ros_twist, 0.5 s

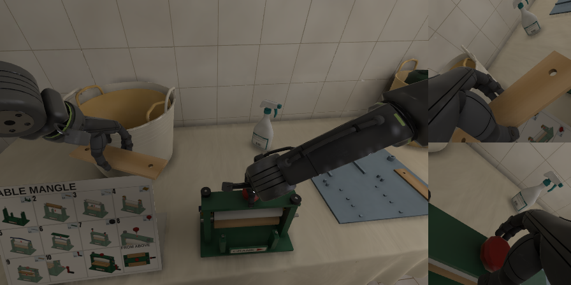R 452 -129 218, -2 0 -100, 98 -18 -2, 57, tips 12 4 104, 20 74 106, 6 75 105, -9 34 52, -19 33 47. L 450 181 382, -1 -1 -100, -93 36 0, 47, tips 13 -10 104, 20 -70 106, 5 -70 105, -8 -36 47, -18 -35 43. Base. Camera 139 -5 663, 77 -6 -63, -7 -100 0

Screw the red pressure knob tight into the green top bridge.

right_twist: {linear: {x: -0.002, y: -0.004, z: -0.001}, angular: {x: 0.00, y: 0.00, z: 1.84}}
right_gripper: {position: 0.057}
right_thumb: {thumb_x: 0.000, thumb_y: 0.000, thumb_z: 0.000}
right_index: {index_x: 0.000, index_y: 0.000, index_z: 0.000}
right_middle: {middle_x: 0.000, middle_y: -0.003, middle_z: 0.000}
right_ring: {ring_x: 0.000, ring_y: 0.000, ring_z: 0.004}
right_little: {little_x: 0.002, little_y: -0.001, little_z: 0.002}
left_twist: {linear: {x: -0.001, y: -0.002, z: 0.001}, angular: {x: 0.00, y: 0.00, z: 0.00}}
left_gripper: {position: 0.032}
left_thumb: {thumb_x: 0.000, thumb_y: 0.000, thumb_z: 0.000}
left_index: {index_x: 0.000, index_y: 0.000, index_z: 0.000}
left_middle: {middle_x: 0.000, middle_y: 0.000, middle_z: 0.000}
left_ring: {ring_x: 0.000, ring_y: 0.000, ring_z: 0.000}
left_little: {little_x: 0.000, little_y: 0.000, little_z: 0.000}
cmd_vel: {linear: {x: 0.000, y: 0.000}, angular: {z: 0.000}}
